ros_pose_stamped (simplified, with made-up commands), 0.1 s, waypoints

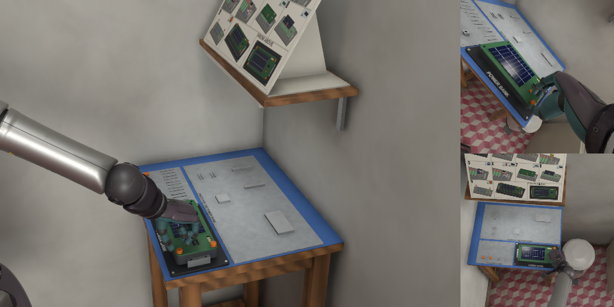R 459 -116 63, 4 1 -100, 100 4 4, 24, tips 15 28 125, 23 66 126, 7 66 126, -10 40 66, -21 39 59. Base. Camera -9 -928 771, 53 71 -47, 80 -60 0
pose: {position: {x: 0.4594, y: -0.1162, z: 0.0630}, orientation: {x: 0.694, y: 0.720, z: 0.019, w: 0.013}}
gripper: {position: 0.0237}
thumb: {thumb_x: 0.0148, thumb_y: 0.0276, thumb_z: 0.1247}
index: {index_x: 0.0234, index_y: 0.0662, index_z: 0.1255}
middle: {middle_x: 0.0069, middle_y: 0.0664, middle_z: 0.1257}
ring: {ring_x: -0.0102, ring_y: 0.0403, ring_z: 0.0657}
little: {little_x: -0.0211, little_y: 0.0388, little_z: 0.0588}
base: {forward: 0.0000, left: 0.0000, turn_left: 0.000}

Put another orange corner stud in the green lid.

pose: {position: {x: 0.4874, y: -0.0310, z: 0.0733}, orientation: {x: 0.727, y: 0.686, z: 0.018, w: 0.015}}
gripper: {position: 0.0241}
thumb: {thumb_x: 0.0148, thumb_y: 0.0270, thumb_z: 0.1246}
middle: {middle_x: 0.0068, middle_y: 0.0671, middle_z: 0.1257}
ring: {ring_x: -0.0102, ring_y: 0.0402, ring_z: 0.0649}
little: {little_x: -0.0211, little_y: 0.0387, little_z: 0.0595}
base: {forward: -0.0001, left: 0.0002, turn_left: 0.000}
